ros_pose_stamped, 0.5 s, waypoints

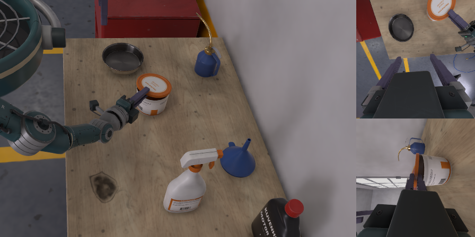R 499 6 111, 66 73 -18, -12 -13 -98, 8. L 381 170 295, 0 0 -100, 0 -100 0, 80. Camera 307 -770 991, 24 59 -77, 97 -20 16
right_pose: {position: {x: 0.4993, y: 0.0058, z: 0.1110}, orientation: {x: -0.716, y: 0.277, z: -0.229, w: 0.599}}
right_gripper: {position: 0.0084}
left_pose: {position: {x: 0.3809, y: 0.1696, z: 0.2953}, orientation: {x: 1.000, y: 0.001, z: -0.001, w: 0.000}}
left_gripper: {position: 0.0800}

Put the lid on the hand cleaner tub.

right_pose: {position: {x: 0.4979, y: 0.0025, z: 0.1108}, orientation: {x: -0.716, y: 0.277, z: -0.229, w: 0.599}}
right_gripper: {position: 0.0234}
